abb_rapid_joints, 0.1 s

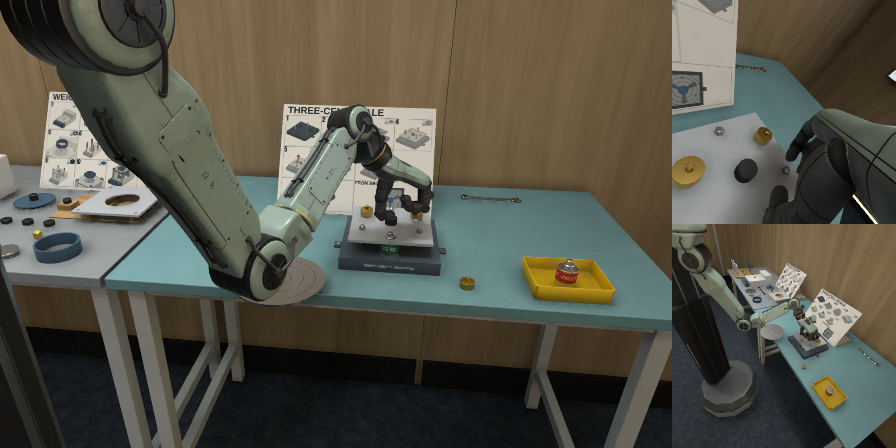R joints -28 21 101 -25 -89 34, 652 216 949, 6 -1 -100, 97 -23 6, 23, tips 22 27 129, 23 86 131, 8 53 89, -13 49 80. Torso joints 675. Base. Camera 19 -536 1405, 47 77 -44, 86 -52 0
MoveAbsJ [-27.6,21.0,100.9,-24.9,-89.2,34.0], vmax, fine, tool0;
g_MoveTo 22.9;
Set_thumb [22.4,27.3,129.0];
Set_index [22.6,86.0,130.8];
Set_middle [8.3,52.6,89.0];
Set_ring [-13.2,48.7,79.7];
Set_torso [674.7];
Set_base [0.0,0.0,0.0];

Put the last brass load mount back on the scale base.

MoveAbsJ [-21.2,19.4,103.5,-20.7,-87.7,27.9], vmax, fine, tool0;
g_MoveTo 23.6;
Set_thumb [22.4,27.2,129.0];
Set_index [22.5,85.9,130.8];
Set_middle [8.3,52.6,89.1];
Set_ring [-13.2,48.7,79.8];
